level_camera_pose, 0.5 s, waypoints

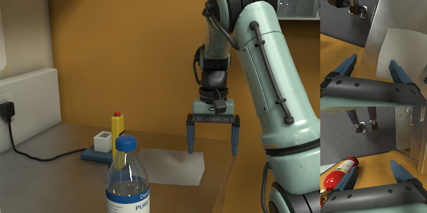R 443 218 745, 0 100 0, -95 0 32, 94. L 127 340 841, 2 100 0, -99 2 17, 94. Camera 1276, 0 27 96, 100 0 0
R611555436500600500405500532094 L532585460502600500401502517094

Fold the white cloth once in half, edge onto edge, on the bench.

L532597461499600500401499517094
